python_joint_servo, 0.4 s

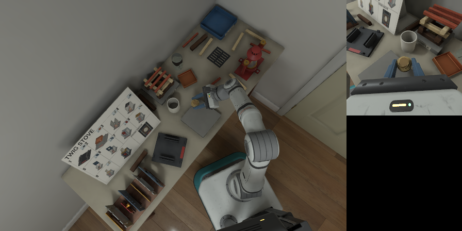R joints 16 12 121 60 62 52, 516 44 86, 25 72 -64, 96 -28 5, 40. Torso joints 302. Camera 142 218 1340, 28 -4 -96, -42 -90 -9
arm.servo_j([0.285, 0.213, 2.109, 1.039, 1.088, 0.902])
arm.gripper.move(0.040)
torso.move(0.302)

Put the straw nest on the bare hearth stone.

arm.servo_j([0.329, 0.065, 2.362, 1.169, 0.964, 0.902])
arm.gripper.move(0.038)
